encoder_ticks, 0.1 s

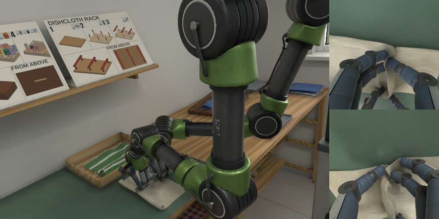R joints -38 14 80 -25 -62 -139, 524 74 18, -1 0 -100, -100 -5 1, 14, tips 0 -7 146, 12 33 146, -12 16 147. L joints -7 -5 106 -8 -62 -168, 498 184 38, 0 0 -100, 100 7 0, 0, tips 0 11 142, 12 -2 144, -12 -1 145. Torso joints 667. Base. Camera -198 627 635, 71 -62 -35, -69 -72 -12
1615,2212,2954,1765,1338,463,14,0,-7,146,12,33,146,-12,16,147,1970,1992,3258,1961,1341,136,0,0,11,142,12,-2,144,-12,-1,145,667,0,0,2048

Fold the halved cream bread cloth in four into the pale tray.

1615,2211,2950,1768,1337,463,8,0,-1,144,12,30,146,-12,12,146,1970,1992,3258,1962,1340,136,0,0,1,138,12,5,141,-12,9,140,667,0,0,2048
